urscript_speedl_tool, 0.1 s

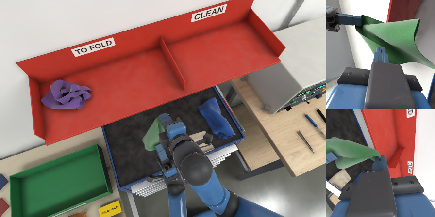R -9 590 254, -35 49 80, -9 -87 49, 2. L -34 762 210, -32 -71 63, -31 71 64, 2. Base. Camera 991, -2 90 44, 100 2 0

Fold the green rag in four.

speedl(in_tool([0.010, -0.008, -0.018, 0.04, 0.04, 0.00]), a=5) # right
rq_move(250) # right
speedl(in_tool([-0.064, -0.024, -0.002, -0.35, 0.06, -0.20]), a=5) # left
rq_move(252) # left
set_base([0.000, 0.000, 0.00])
